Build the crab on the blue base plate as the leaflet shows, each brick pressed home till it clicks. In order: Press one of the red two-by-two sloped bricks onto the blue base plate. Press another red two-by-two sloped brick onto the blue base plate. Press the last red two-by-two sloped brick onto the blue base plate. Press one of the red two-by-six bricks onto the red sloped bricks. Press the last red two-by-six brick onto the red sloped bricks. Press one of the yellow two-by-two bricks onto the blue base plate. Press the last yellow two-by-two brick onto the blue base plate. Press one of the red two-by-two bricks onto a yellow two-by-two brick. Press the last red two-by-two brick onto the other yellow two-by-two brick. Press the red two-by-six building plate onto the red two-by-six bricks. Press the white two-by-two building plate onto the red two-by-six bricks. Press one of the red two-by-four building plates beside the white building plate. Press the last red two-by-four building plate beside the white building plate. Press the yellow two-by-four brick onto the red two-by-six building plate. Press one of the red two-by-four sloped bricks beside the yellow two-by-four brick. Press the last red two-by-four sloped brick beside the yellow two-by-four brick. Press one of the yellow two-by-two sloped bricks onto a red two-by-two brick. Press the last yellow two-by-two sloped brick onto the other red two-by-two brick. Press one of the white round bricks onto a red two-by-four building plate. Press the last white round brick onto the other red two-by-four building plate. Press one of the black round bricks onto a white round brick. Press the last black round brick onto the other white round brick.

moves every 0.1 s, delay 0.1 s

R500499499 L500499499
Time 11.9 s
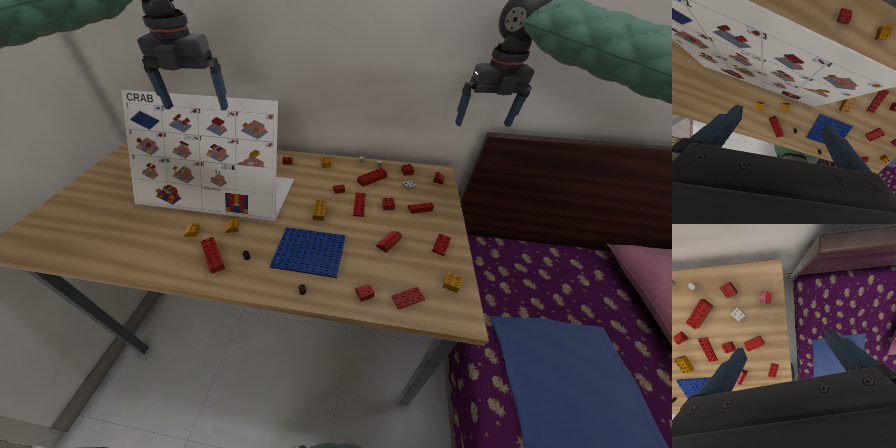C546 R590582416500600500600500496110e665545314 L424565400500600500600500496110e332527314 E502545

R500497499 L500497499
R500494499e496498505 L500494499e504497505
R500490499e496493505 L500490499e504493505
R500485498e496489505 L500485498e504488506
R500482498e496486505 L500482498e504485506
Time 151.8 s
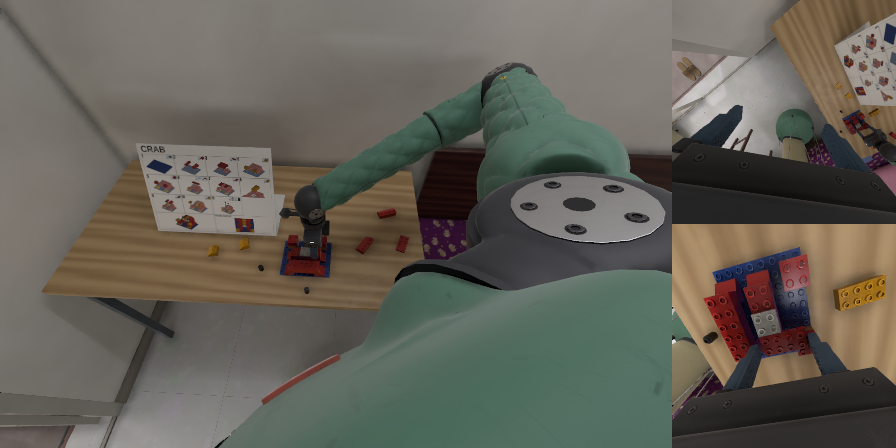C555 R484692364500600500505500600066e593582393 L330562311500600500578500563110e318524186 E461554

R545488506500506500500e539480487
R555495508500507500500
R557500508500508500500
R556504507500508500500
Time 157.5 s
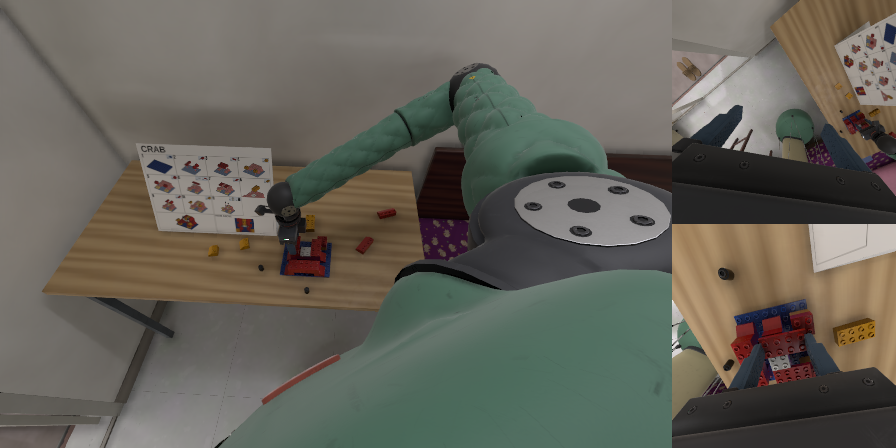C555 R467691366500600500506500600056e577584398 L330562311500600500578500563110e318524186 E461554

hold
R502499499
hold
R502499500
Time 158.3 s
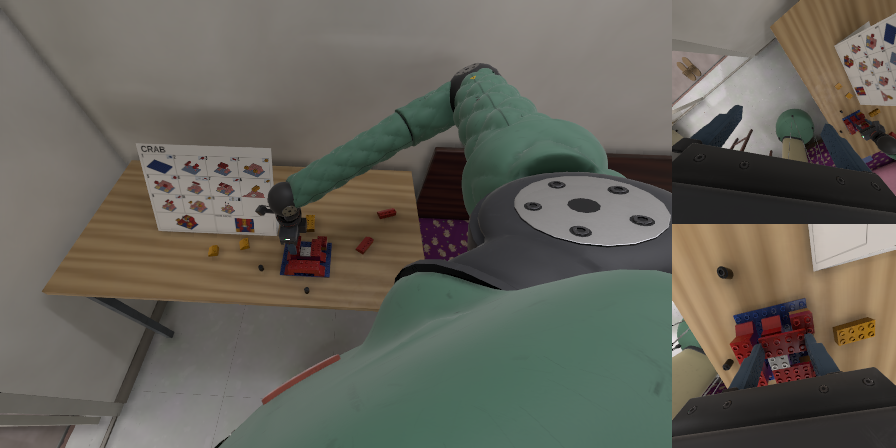C555 R467692366500600500506500600056e578584398 L330562311500600500578500563110e318524186 E461554

R502506498
hold
R503500498
hold
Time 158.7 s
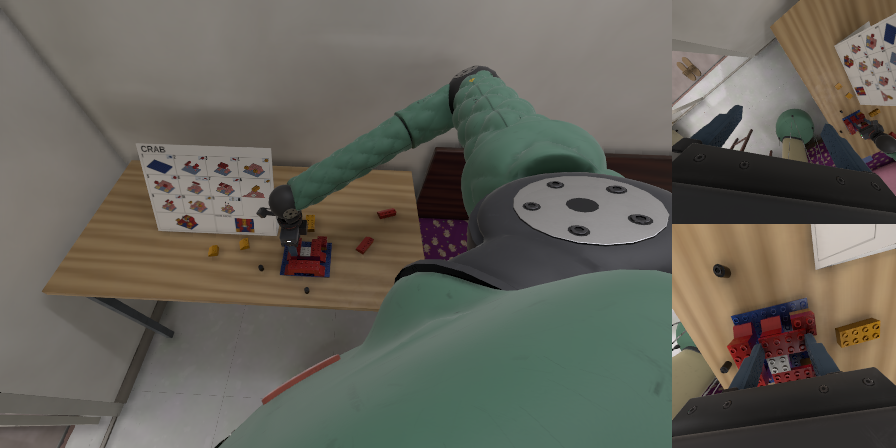C555 R468694365500600500506500600056e578586398 L330562311500600500578500563110e318524186 E461554

R502500500
hold
R501501501
R501503500
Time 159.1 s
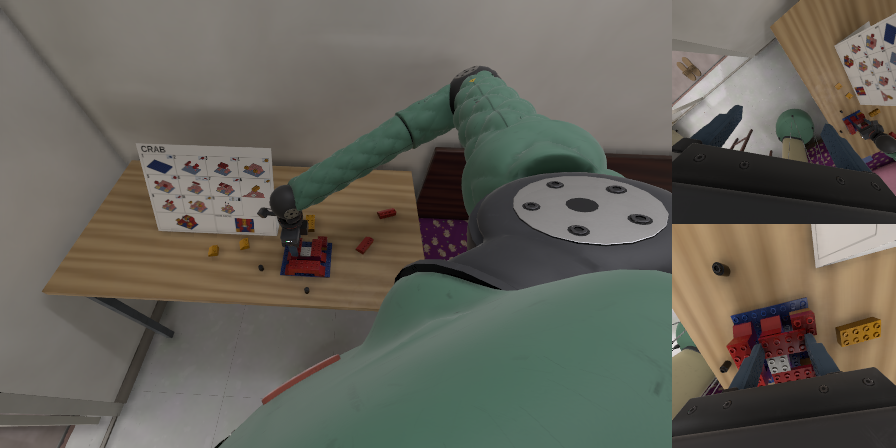C555 R468694366500600500506500600056e578586398 L330562311500600500578500563110e318524186 E461554

R501506500
R501510500
R501509500
R501507500
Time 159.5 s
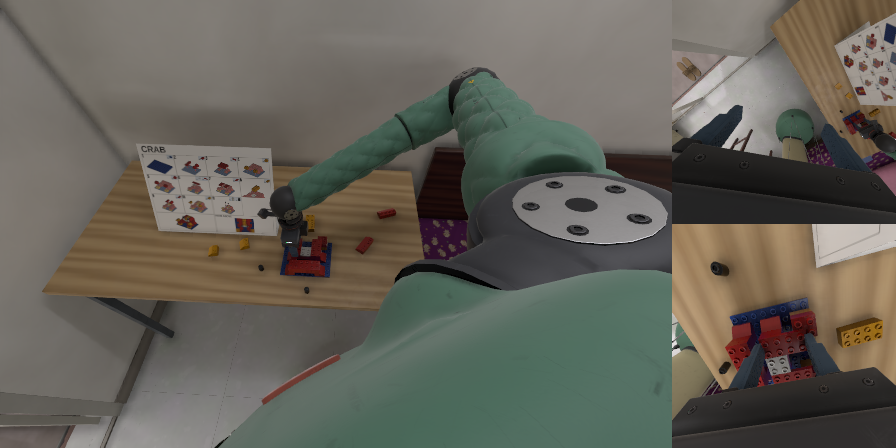C555 R468695366500600500506500600056e578586398 L330562311500600500578500563110e318524186 E461554

R501503500
R501500500
R501499500e494498502
hold
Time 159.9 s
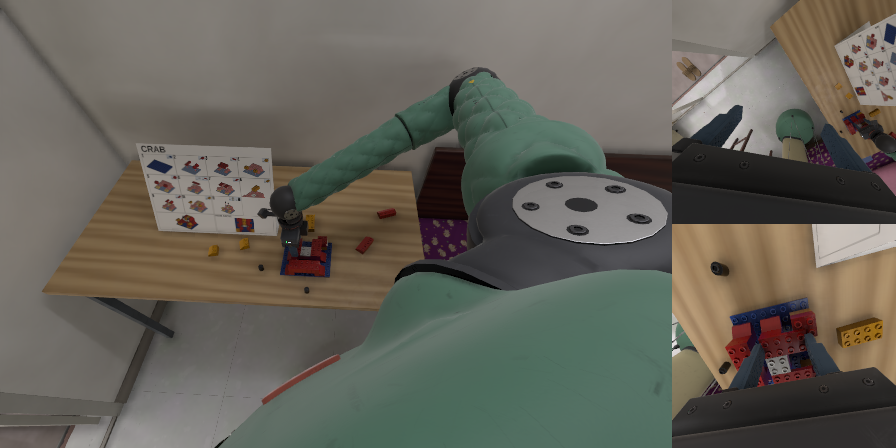C555 R468695366500600500506500600056e578586397 L330562311500600500578500563110e318524186 E461554

hold
hold
R502499499500500500510
R501499499500500500509
